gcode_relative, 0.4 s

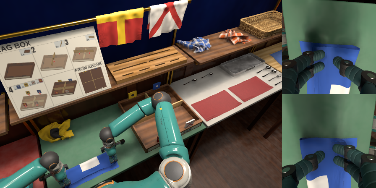R 388 -98 817, 1 1 -100, -100 1 -1, 13, tips 0 -16 145, 12 14 146, -12 15 147. L 389 157 818, 3 -1 -100, 100 0 3, 13, tips 0 15 146, 12 -15 147, -12 -15 147. Base. Camera -85 -11 1795, 61 -35 -71, -48 -88 2

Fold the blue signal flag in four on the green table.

T1 G91 G1 X3.9 Y0.6 Z-14.4 A0.1 B0.9 C0.0 S13.7
T2 G91 G1 X3.6 Y-0.4 Z-15.3 A0.4 B0.6 C0.0 S13.7
